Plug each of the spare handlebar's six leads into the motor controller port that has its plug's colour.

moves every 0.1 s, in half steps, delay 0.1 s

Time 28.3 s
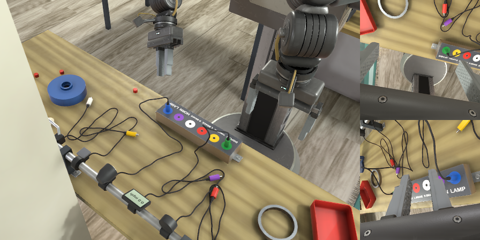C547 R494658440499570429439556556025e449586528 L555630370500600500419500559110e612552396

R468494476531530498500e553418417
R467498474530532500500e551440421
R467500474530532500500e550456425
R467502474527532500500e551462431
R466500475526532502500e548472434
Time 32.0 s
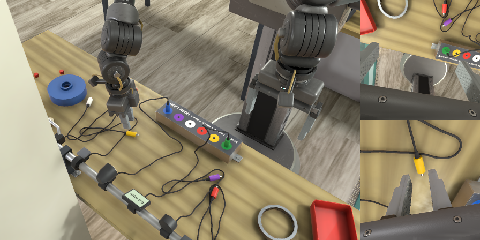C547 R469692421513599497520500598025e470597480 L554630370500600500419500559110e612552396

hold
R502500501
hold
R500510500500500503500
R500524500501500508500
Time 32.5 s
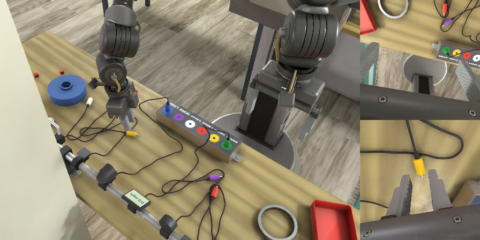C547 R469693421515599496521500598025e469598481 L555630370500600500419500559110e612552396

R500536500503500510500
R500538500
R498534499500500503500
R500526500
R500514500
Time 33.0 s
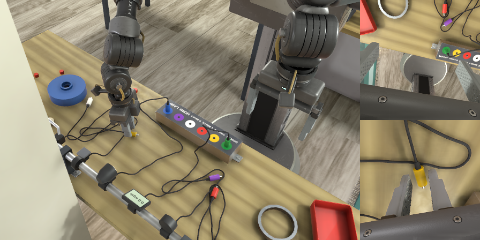C547 R469702421510599498520500598025e472604478 L555630370500600500419500559110e612552396

hold
hold
R500500500500500500475
hold
hold
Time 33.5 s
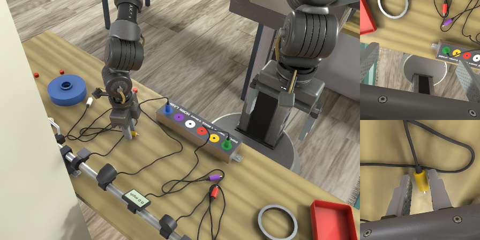C547 R469703421510599498520500598025e472604478 L555630370500600500419500559110e612552396

hold
hold
hold
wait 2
R502490501496490499500
R500476500492480501500
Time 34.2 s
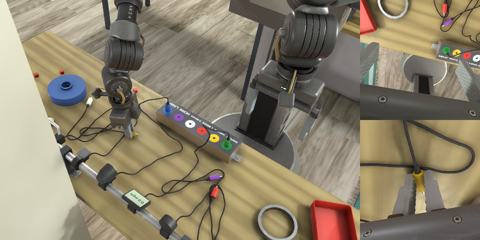C547 R469703421510599498520500598013e472604478 L555630370500600500419500559110e612552396

R500460500486472502500
R499450502484468501500
R500440500483464500500
R500434500482464501500
R501430498482464501500
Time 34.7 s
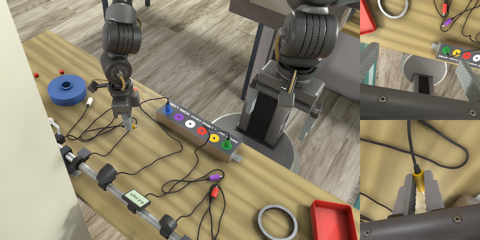C547 R469693421511599489496511599013e466596485 L555630370500600500419500559110e612552396

R500428500480464500500
R500428500477466501500
R502430501477466501500
R504432501477468501500
R508432499477468501500e486464547
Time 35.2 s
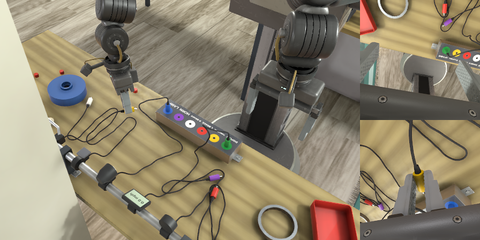C547 R469675421515596475466529589013e460584497 L555630370500600500419500559110e612552396

R518436499477468501500e487470545
R531440498476468499500e487476545
R548454498473470500500e486486542
R560470499473470500500e486500537
R566484498471470499500e484512533
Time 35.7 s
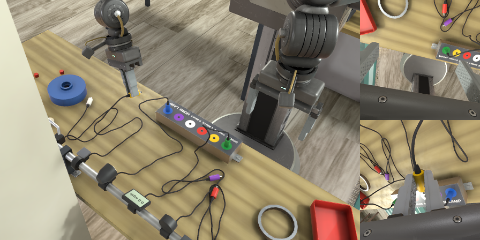C547 R476660421524589460443546568013e456577509 L555630370500600500419500559110e612552396

R568494498471472499500e483522527
R570498496468474499500
R571498498468476499500
R570498499467476498500
R570498499466478500500
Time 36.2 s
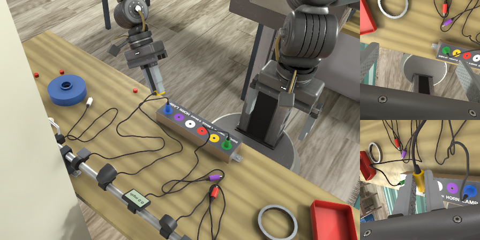C547 R495657420536574444429561535013e452585516 L555630370500600500419500559110e612552396

R570500499464480501500
R571498498464482501500
R568498498462486502500e492546504
R568498498460488503500
R570500499461492506500
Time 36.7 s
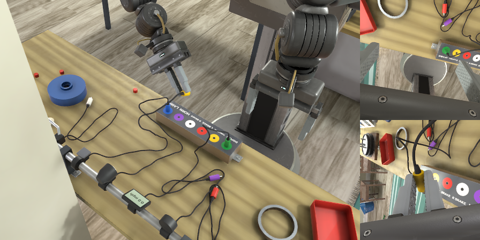C547 R513657420545555429425566502013e449596517 L555630370500600500419500559110e612552396

R571500498461498506500
R571502498461502509500
R568504498463506513500
R566514498465512517500
R558528498467516521500
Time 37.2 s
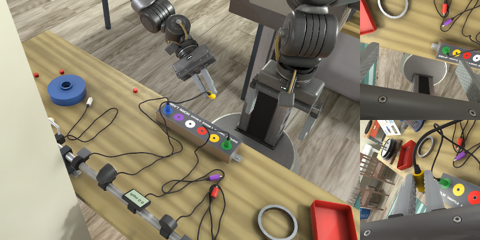C547 R529657419542535416420557483013e450612513 L555630370500600500419500559110e612552396

R546546499471518523500e550662482
R528556498475520524500
R514566498478524526500
R502568497480526527500
R493570492483526530500
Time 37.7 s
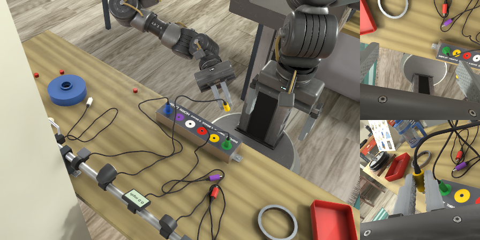C547 R539669418522520405408536486013e464651510 L555630370500600500419500559110e612552396

R485564487488526531500e582596510
R479554477489526532500e574570497
R477538471492526531500
R477522471495524526500
R482510477497518520500
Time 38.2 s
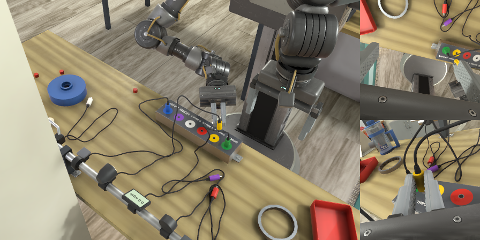C547 R535684414496513401401510505013e483675512 L555630370500600500419500559110e612552396

R488502486498510513500
hold
hold
hold
hold
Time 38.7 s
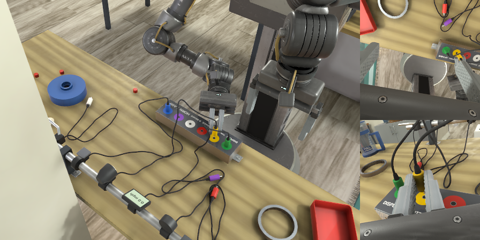C547 R533685411487510401401500514013e489678510 L555630370500600500419500559110e612552396

hold
hold
R500504500
R500510500
R502514501
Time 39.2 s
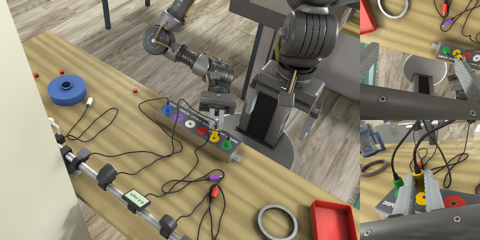C547 R533686411487510401401500513013e489678510 L555630370500600500419500559110e612552396

R503512500
R503514500
R500516500
R500524500504500501500
R500526500507500500500
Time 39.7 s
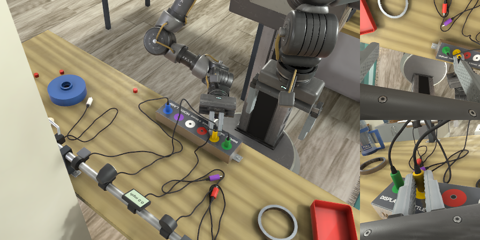C547 R533689411487510401401500513013e490679511 L555630371500600500419500559110e612552396

R500522500
hold
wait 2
R500510500506500499511
R500504500503500500500
R500502500
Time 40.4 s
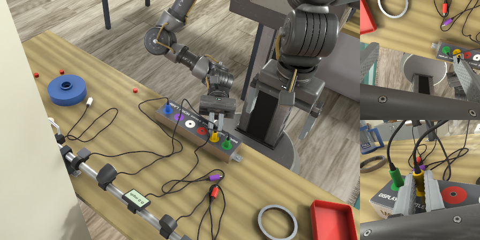C547 R533690411487510401401500514013e490679511 L555630371500600500419500559110e612552396

R500494500
R503486512502492494500e476482502
R505474524503484490500e448466509
R503454522505476486500
R503432517507470483500
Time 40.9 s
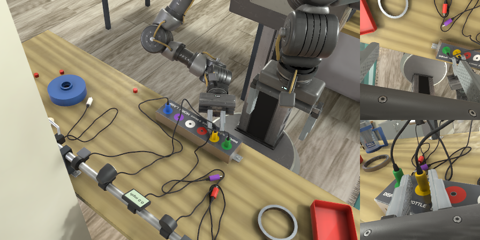C547 R534687413492512401400503508024e485676512 L555630370500600500419500559110e612552396

R502412511510466483500
R500400507512464484500e389348488
R484398508512464487500e391314497
R462410514513464489500e401298519
R435436524516464492500
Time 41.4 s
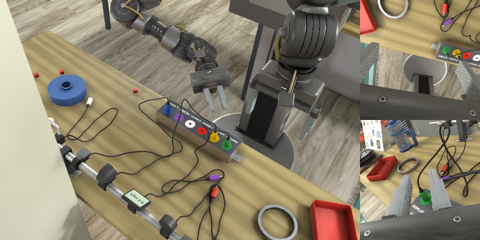C547 R533666416522519404403518481024e460645512 L555630370500600500419500559110e612552396

R414466533519464494500
R400486538524466498500
R397496539526468502500
R397500539527472507500
R398502537529476511500e494426545
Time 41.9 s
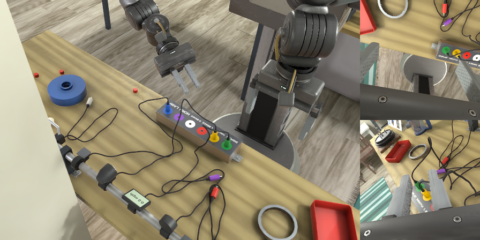C547 R510657425551534421414527456024e446607533 L555630371500600500419500559110e612552396

R397502536531480515500e501428523
R398500534533486519500
R398500534533492519500
R398502537533496522500
R400502536533500522500
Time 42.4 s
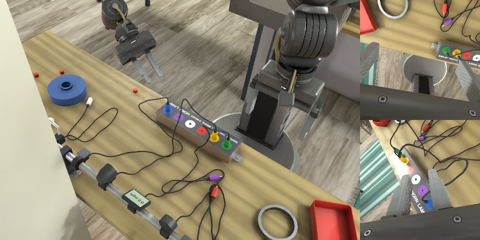C547 R486657434554558439417528453024e446594537 L555630370500600500419500559110e612552396

R398500534533504522500
R398500534533508522500
R398500534532508524500e511464471
R398500534533510522500e510474465
R398504534532512521500e512474459
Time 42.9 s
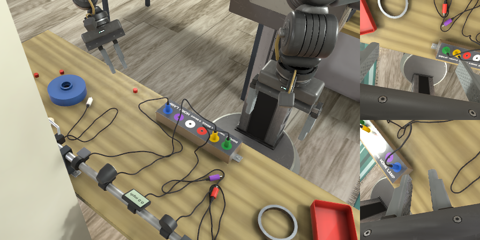C547 R460657443539581457410524464024e448583534 L555630370500600500419500559110e612552396

R400510536532514521500e511484454
R404522533532516521500e510500445
R423552528531518518500e508520439
R444580519531518518500e508532432
R468598509531518518500e508548432
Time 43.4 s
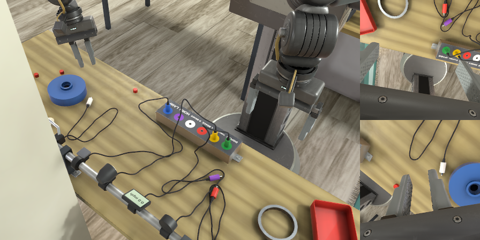C547 R435664453519596480403516484024e451583519 L555630370500600500419500559110e612552396

R486606502531520518500e512560427
R498600499530520517500
R501586498528520516500
R500564500522518514500
R502548501519516511500
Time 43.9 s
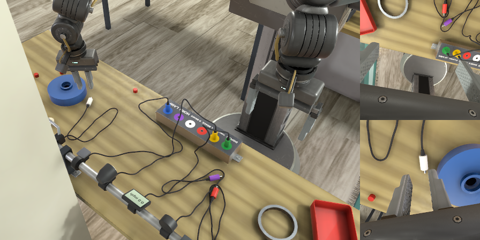C547 R432686453506600502400506502024e455594504 L555630370500600500419500559110e612552396

R500524503511510505500
R500508500
R500500500
hold
hold
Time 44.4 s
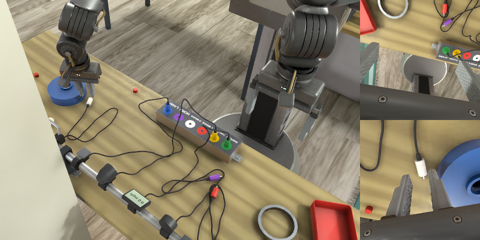C547 R432693453501599510401500510024e458599497 L555630370500600500419500559110e612552396

R499516502502502501500
R498534503
R498544503500502500500
R497542500
R500532500
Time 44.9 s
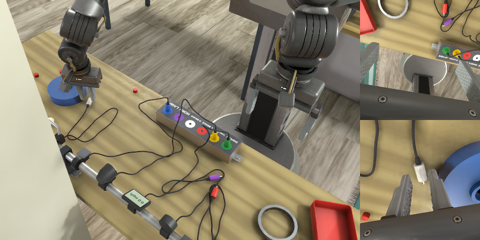C547 R432698454501599511401500512024e458603496 L555630370500600500419500559110e612552396

R500520500
R500510500
hold
hold
R500500500500500500476
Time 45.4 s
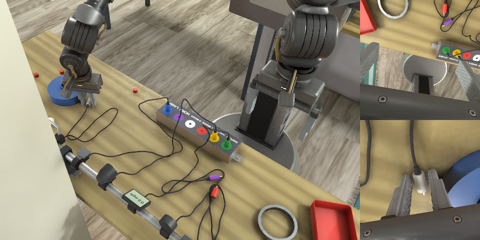C547 R432704454501599510401500512024e459607495 L555630370500600500419500559110e612552396

hold
hold
hold
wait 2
R502482501492494497500
R501462498485488494500
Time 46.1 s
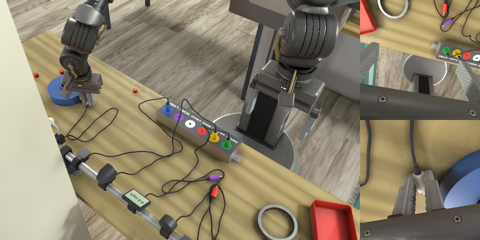C547 R432704454501599510401500512013e459607495 L555630370500600500419500559110e612552396

R500438500475482489500
R502424501472478487500
R502406501470478483500
R501396498470478483500
R502390497469478482500
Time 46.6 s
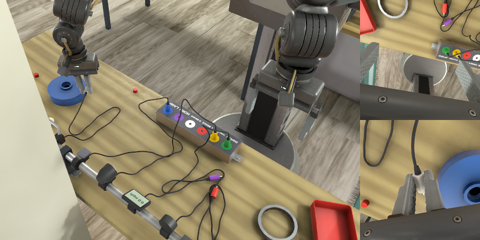C547 R432688454510599491401510495013e451596512 L555630370500600500419500559110e612552396

R507392498469480482500
R525398493467482481500
R548412488467482481500
R576442481468484479500
R595470478468486479500
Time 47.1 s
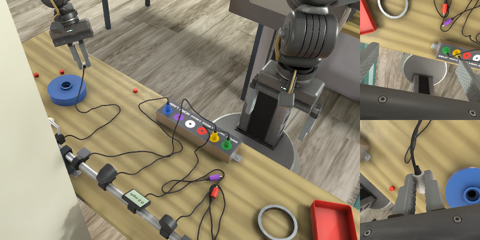C547 R439660452531589465407521471013e448588533 L555630370500600500419500559110e612552396

R606488474467488478500
R608496475465490477500e491548560
R608500475465492477500
R611500474465496477500
R609500473465500477500
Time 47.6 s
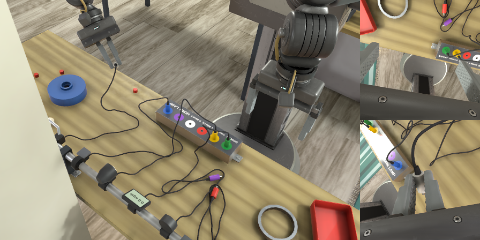C547 R463657446548571448414526457013e446597544 L555630370500600500419500559110e612552396

R609500473465506477500
R609502473464512478500
R608502475464518481500
R608500475468524486500e504556501
R609500473471528489500e504556481
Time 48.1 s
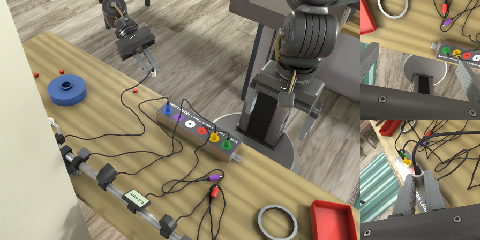C547 R490657439554542427416527454013e446612552 L555630370500600500419500559110e612552396

R609504473475532494500
R603514474477534501500
R590538479479536505500
R569566484482538507500
R540592490486538509500
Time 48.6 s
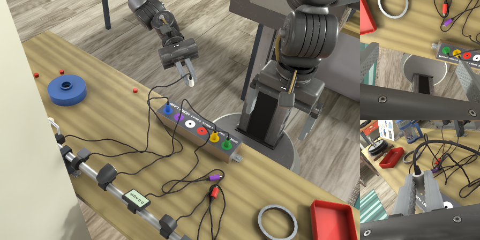C547 R516659433532522408406520472013e449633541 L555630370500600500419500559110e612552396

R512604491488538513500e599670493
R489596482490538517500e600640496
R477580473490538520500e592608486
R474554468493532520500e575578478
R477530471494526515500e557552477
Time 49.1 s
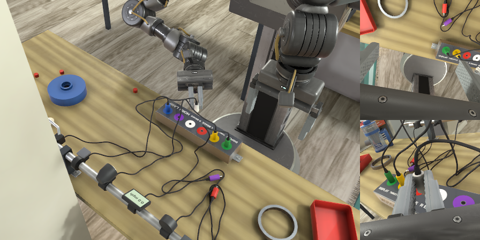C547 R519681428499513401400507502013e471670537 L555630370500600500419500559110e612552396

R484512481e532528484
R495504494500506503500e512510494
hold
hold
hold
